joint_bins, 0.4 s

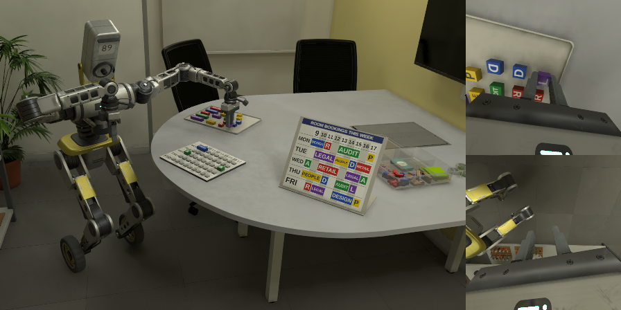R joints 115 36 -85 117 -63 97 8, 329 -98 172, 0 0 -100, 97 -25 0, 35. L joints 56 106 -63 88 -81 84 -3, 272 612 34, 0 0 -100, 23 -97 0, 23. Torso joints 224. Base. Camera 1829 -867 896, -64 63 -44, 68 73 4

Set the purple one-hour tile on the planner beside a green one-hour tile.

128 128 128 128 128 128 128 82 131 105 175 147 116 172 167 0 128 128 128 128
